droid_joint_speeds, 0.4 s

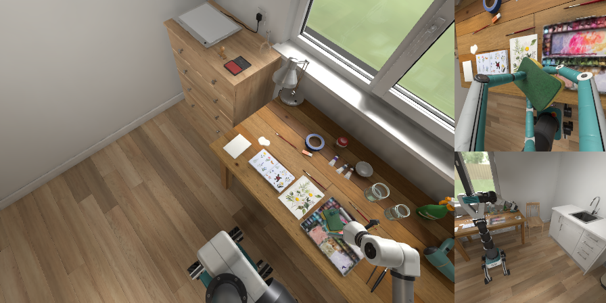R joints 29 51 -33 117 -114 77 -12, 477 -111 975, 28 42 -86, -49 -71 -50, 39, tips 0 -15 199, 29 16 199, -27 14 199. Torso joints 460. Base. Camera 17 39 1965, 29 35 -89, 77 -64 0

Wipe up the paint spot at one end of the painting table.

[0.00, 0.01, 0.00, 0.00, 0.01, -0.01, -0.01, 0.86, 0.000, 0.000, 0.000, 0.000, 0.000, 0.000, 0.000, 0.000, 0.000, 0.000, -0.002, 0.286, 0.002]
